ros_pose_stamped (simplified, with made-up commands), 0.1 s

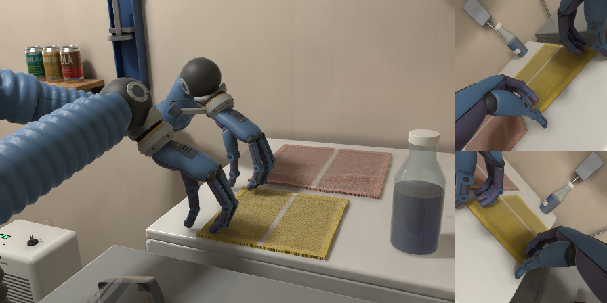R 714 165 24, 2 6 -100, 98 17 3, 36, tips 15 16 144, 23 67 142, 6 67 142, -10 68 137. L 711 346 24, 3 -5 -100, -99 14 -4, 36, tips 15 -16 145, 23 -67 142, 6 -67 142, -10 -68 137. Camera 1053 -429 371, -41 86 -31, 91 42 -5
right_pose: {position: {x: 0.7142, y: 0.1652, z: 0.0237}, orientation: {x: -0.643, y: -0.765, z: -0.029, w: 0.009}}
right_gripper: {position: 0.0355}
right_thumb: {thumb_x: 0.0152, thumb_y: 0.0164, thumb_z: 0.1444}
right_index: {index_x: 0.0228, index_y: 0.0670, index_z: 0.1421}
right_middle: {middle_x: 0.0059, middle_y: 0.0668, middle_z: 0.1419}
right_ring: {ring_x: -0.0104, ring_y: 0.0679, ring_z: 0.1374}
left_pose: {position: {x: 0.7108, y: 0.3462, z: 0.0244}, orientation: {x: 0.655, y: -0.755, z: 0.030, w: 0.007}}
left_gripper: {position: 0.0361}
left_thumb: {thumb_x: 0.0149, thumb_y: -0.0159, thumb_z: 0.1447}
left_index: {index_x: 0.0231, index_y: -0.0671, index_z: 0.1419}
left_middle: {middle_x: 0.0058, middle_y: -0.0670, middle_z: 0.1419}
left_ring: {ring_x: -0.0103, ring_y: -0.0680, ring_z: 0.1374}

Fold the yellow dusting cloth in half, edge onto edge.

right_pose: {position: {x: 0.7142, y: 0.1647, z: 0.0168}, orientation: {x: -0.643, y: -0.765, z: -0.029, w: 0.010}}
right_gripper: {position: 0.0358}
right_thumb: {thumb_x: 0.0152, thumb_y: 0.0160, thumb_z: 0.1443}
right_index: {index_x: 0.0229, index_y: 0.0667, index_z: 0.1420}
right_middle: {middle_x: 0.0059, middle_y: 0.0669, middle_z: 0.1419}
right_ring: {ring_x: -0.0104, ring_y: 0.0679, ring_z: 0.1375}
left_pose: {position: {x: 0.7107, y: 0.3464, z: 0.0240}, orientation: {x: 0.654, y: -0.755, z: 0.030, w: 0.007}}
left_thumb: {thumb_x: 0.0149, thumb_y: -0.0158, thumb_z: 0.1447}
left_index: {index_x: 0.0235, index_y: -0.0670, index_z: 0.1421}
left_middle: {middle_x: 0.0058, middle_y: -0.0671, middle_z: 0.1419}
left_ring: {ring_x: -0.0103, ring_y: -0.0679, ring_z: 0.1374}
